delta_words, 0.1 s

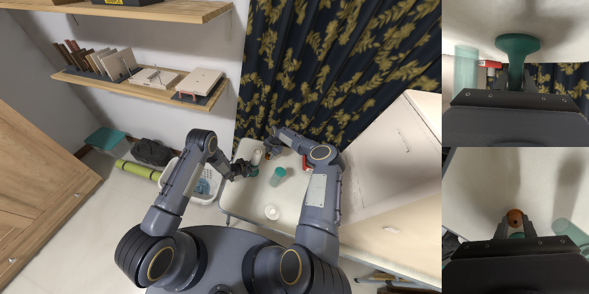R 310 768 569, -1 100 0, 52 1 -85, 30. L 204 779 500, 78 45 44, -49 -1 87, 31. Base. Camera 841, 0 77 64, 100 0 0

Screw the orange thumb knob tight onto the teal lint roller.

R left 4 up 55 near 2 tipnear 1 ccw 15 close 30 L right 1 down 3 tipaway 0 close 31 B500500500
